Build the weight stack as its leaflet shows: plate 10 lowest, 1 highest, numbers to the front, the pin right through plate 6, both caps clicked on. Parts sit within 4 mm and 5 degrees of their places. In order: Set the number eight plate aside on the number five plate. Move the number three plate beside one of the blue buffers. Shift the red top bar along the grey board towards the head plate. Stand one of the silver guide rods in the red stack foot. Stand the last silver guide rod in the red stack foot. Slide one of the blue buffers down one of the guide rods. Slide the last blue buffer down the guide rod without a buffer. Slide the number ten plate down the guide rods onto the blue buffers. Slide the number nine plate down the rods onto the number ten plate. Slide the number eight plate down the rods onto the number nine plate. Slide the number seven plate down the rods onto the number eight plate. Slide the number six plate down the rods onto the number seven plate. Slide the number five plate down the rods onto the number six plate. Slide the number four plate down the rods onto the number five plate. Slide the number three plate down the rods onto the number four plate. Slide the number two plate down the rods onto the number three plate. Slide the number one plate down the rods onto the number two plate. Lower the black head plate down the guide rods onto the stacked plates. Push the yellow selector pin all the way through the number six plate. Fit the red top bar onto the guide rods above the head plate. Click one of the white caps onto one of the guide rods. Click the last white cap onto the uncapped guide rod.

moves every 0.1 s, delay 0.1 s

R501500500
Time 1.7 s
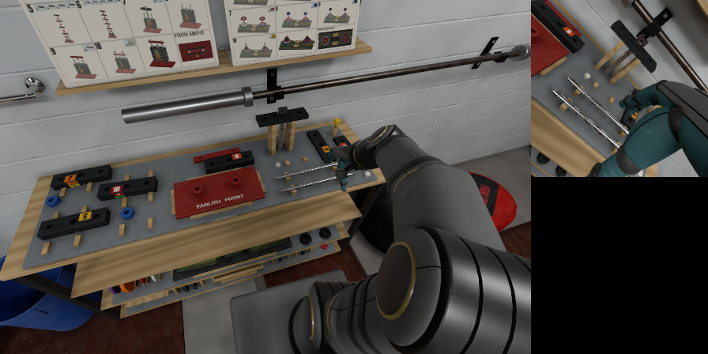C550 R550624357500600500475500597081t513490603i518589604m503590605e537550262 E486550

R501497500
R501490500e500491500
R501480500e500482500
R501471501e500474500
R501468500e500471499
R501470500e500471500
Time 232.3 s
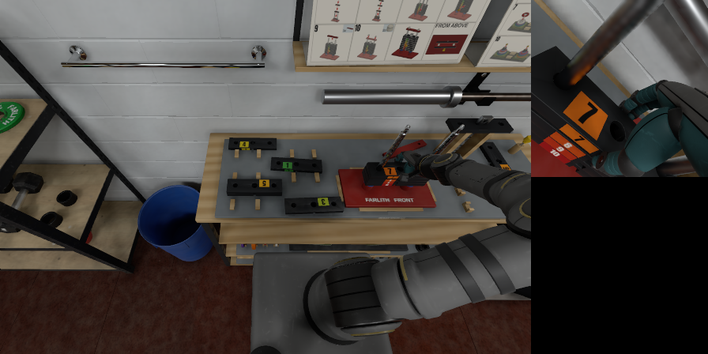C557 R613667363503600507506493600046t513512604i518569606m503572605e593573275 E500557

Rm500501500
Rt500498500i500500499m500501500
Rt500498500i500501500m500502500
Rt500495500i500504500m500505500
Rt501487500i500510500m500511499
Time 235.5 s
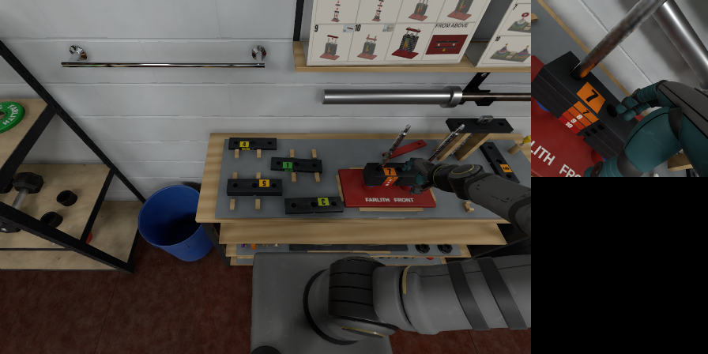C557 R613659349503600508504492600068t513499604i518579606m503580606e589567262 E500557

R477504479498482499500
R473506481498479499500
R470507484498477499500
R468507487498476500500
R468507490498476500500
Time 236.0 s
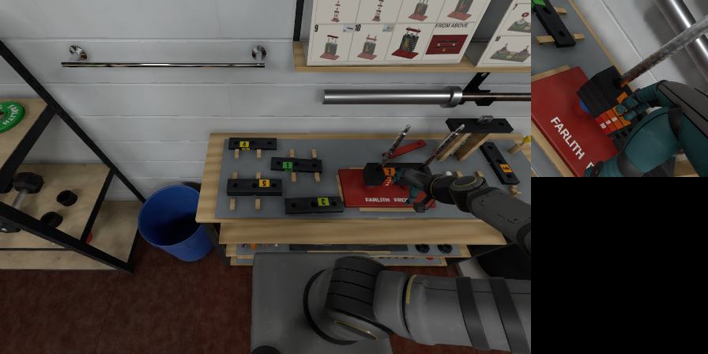C557 R604661340503600506478495598068t513499604i518579606m503580606e590569253 E500557

R467507492498475500500
R467507493499475500500
R466508493499476500500
R467508493499478500500
R468507493499480500500
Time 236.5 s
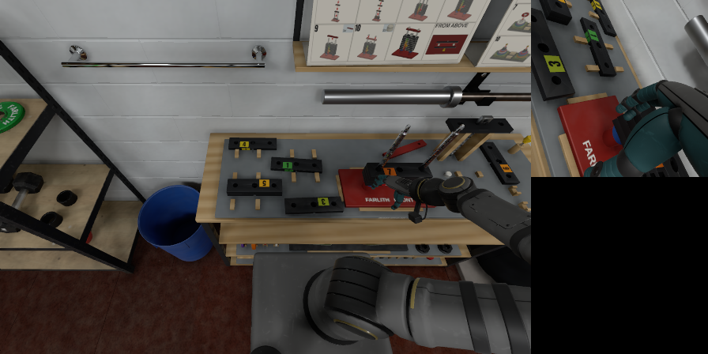C557 R591664337501600505448497585068t513499604i518579606m503580606e593573251 E500557

R471506494499483500500
R475505494499487500500
R482504496499492501500
hold
R496501499500498500500
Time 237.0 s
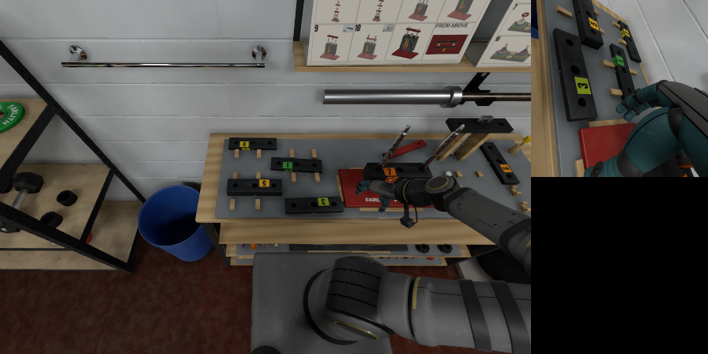C557 R582666335500600504433497574068t513499604i518579606m503580606e594574252 E500557

hold
hold
R499499500500500500500
hold
B500497500
B500492500
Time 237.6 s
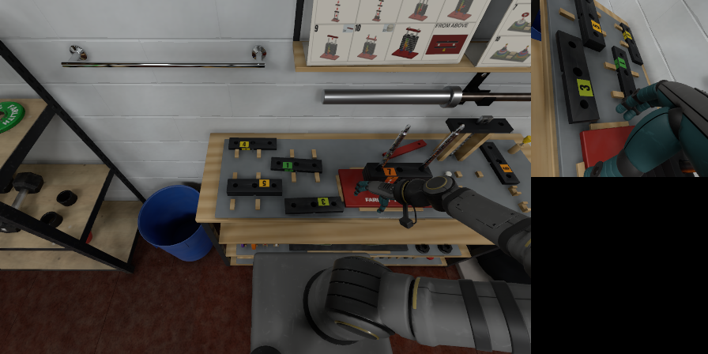C557 R581666335500600504432497573068t513499604i518579606m503580606e595575252 E500557

B500485500
B500478500
B500472501
B500466501
B500460501
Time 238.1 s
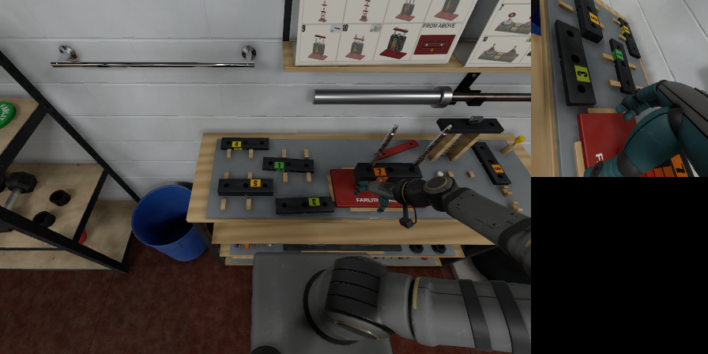C557 R581666335500600504432497573068t513499604i518579606m503580606e593575252 E500557

B500455501
B500450501
B500445501
B500439501
B500435501
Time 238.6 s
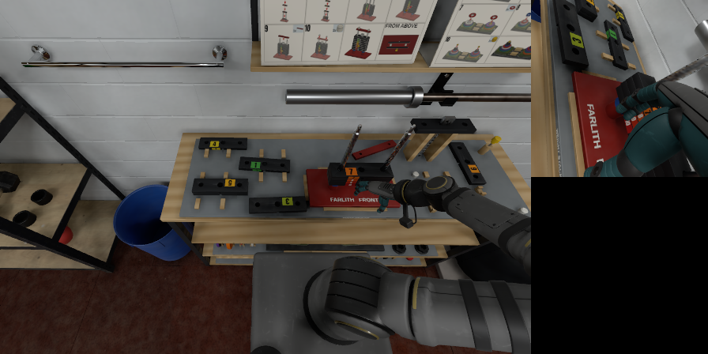C557 R581666335500600504432497573068t513499604i518579606m503580606e591575253 E500557

B500432501
B500429502
B500427502
B500424501
B499422501
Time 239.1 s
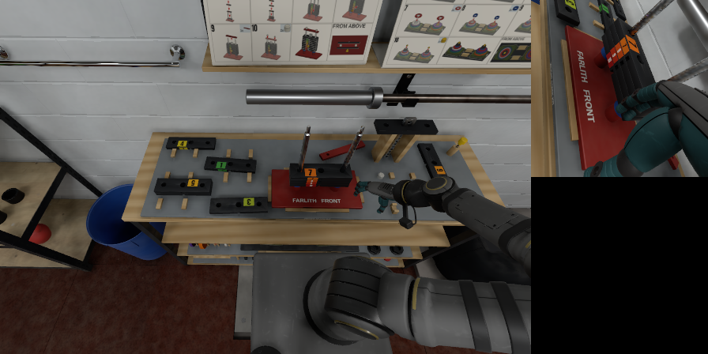C557 R582666335501600504432498573068t513499604i518579606m503580606e592574253 E500557

B500420502
B500420502
B500421501
B500422501
B500423502
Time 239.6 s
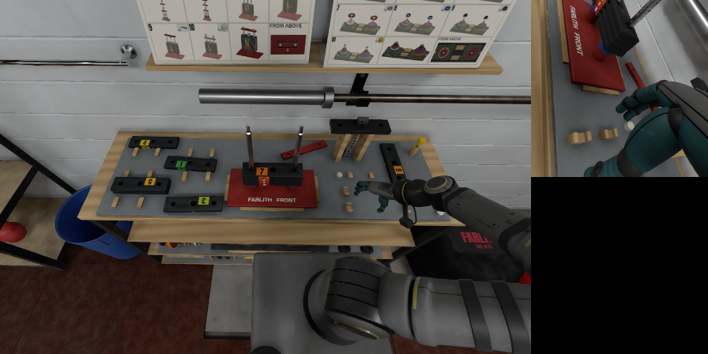C557 R581666335500600504432497573068t513499604i518579606m503580606e591575253 E500557

B500425502
B500427502
B500429501
B500431501
B500436501
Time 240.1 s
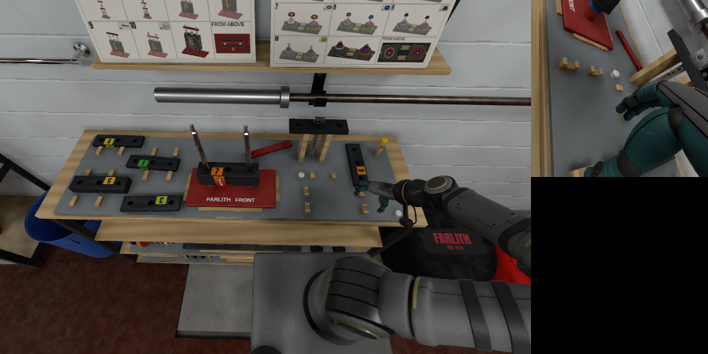C558 R582666333501600503432498573068t513499604i518579606m503580606e594574249 E500557

B499437500
B500443501
B500449502
B500455502
B500461501
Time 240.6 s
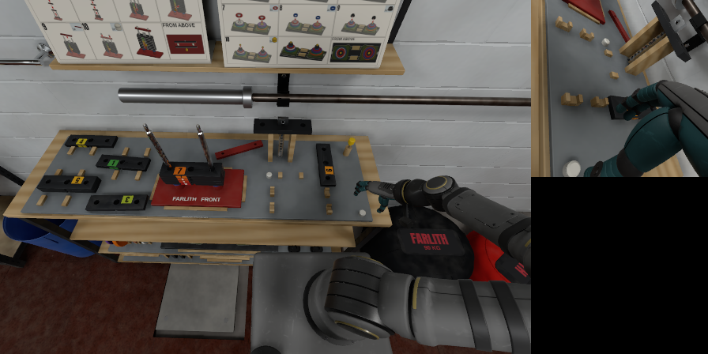C557 R581666335500600504432497573068t513499604i518579606m503580606e592575253 E500557

B500466500
B500472500
B500478501
B500485501
B500491500
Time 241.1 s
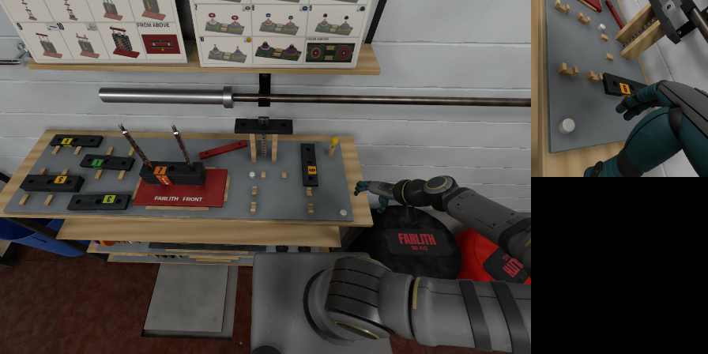C557 R581666335500600504432497573068t513499604i518579606m503580606e594575253 E500557

hold
hold
hold
R495501509500498500500
R490502518500495500500
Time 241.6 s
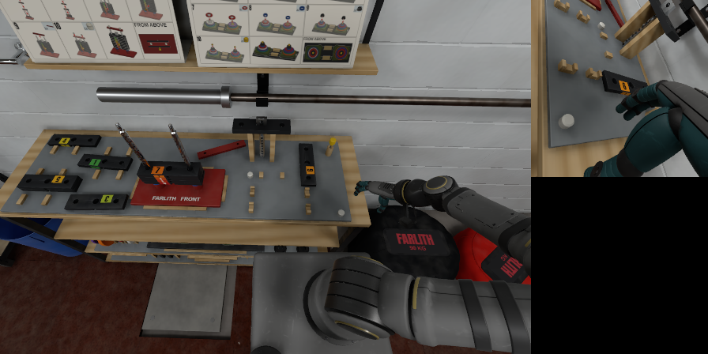C557 R581666335500600504432497573068t513499604i518579606m503580606e595575253 E500557

R482504530499491500500
R476505540499487500500
R471507548499483499500
R467508553499479499500
R466508555499476499500
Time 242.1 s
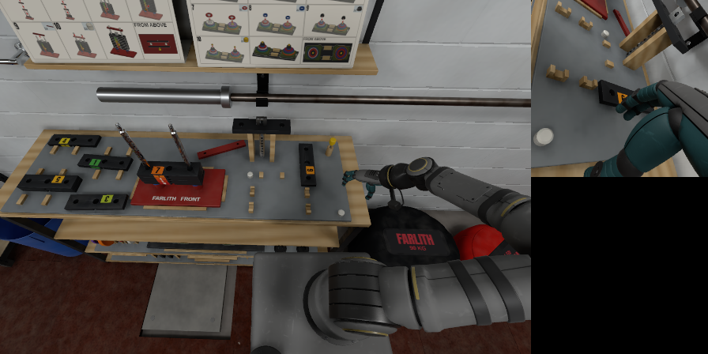C557 R575668346500600503423498564068t513499604i518579606m503580606e598578265 E500557

R465508555499475499500
R466508554499475499500
R466508554499475499500
R466508555498476499500
R466508556499476499500
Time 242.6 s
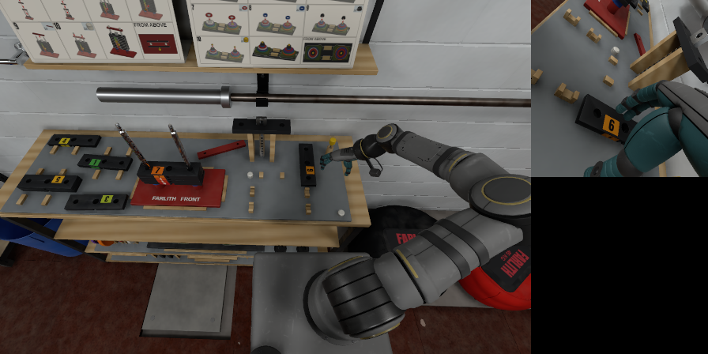C557 R560671369500600501405500532068t513499604i518579606m503580606e597588291 E500557

R467507553499479500500
R469507549499482500500
R475506540500486500500
R480504531500490499500
R488502520
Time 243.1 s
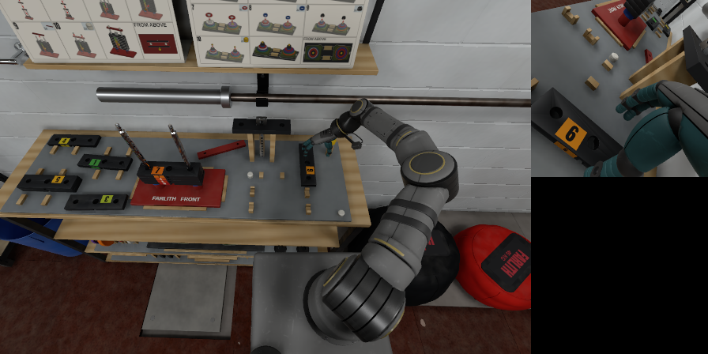C557 R548674388500600499400500506068t513499604i518579606m503580606e583602314 E500557

hold
R498500504
hold
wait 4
R501500500
R502500500
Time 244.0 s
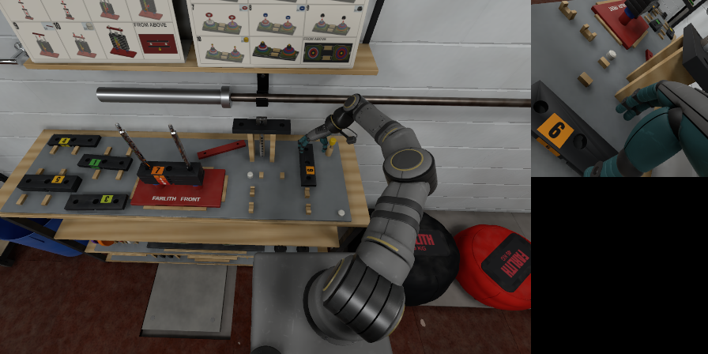C557 R546675391501600499400501503068t513499604i518579606m503580606e577606319 E500557

hold
hold
hold
hold
R497509500
R495519499
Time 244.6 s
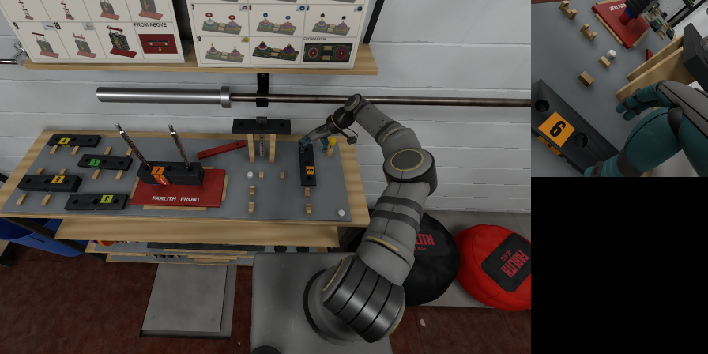C557 R546675392501600499400501503068t513499604i518579606m503580606e577606319 E500557

R493532499
R493538499501499501500
R495539499
R497535499
R498529499
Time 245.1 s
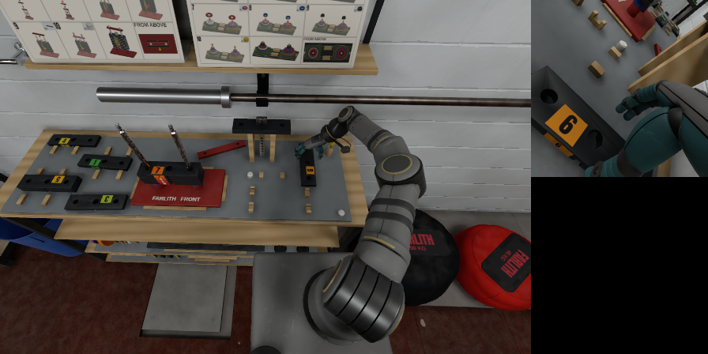C557 R544687391500600499400500503068t513499604i518579606m503580606e575612321 E500557

R499523499
R500515499
hold
hold
hold
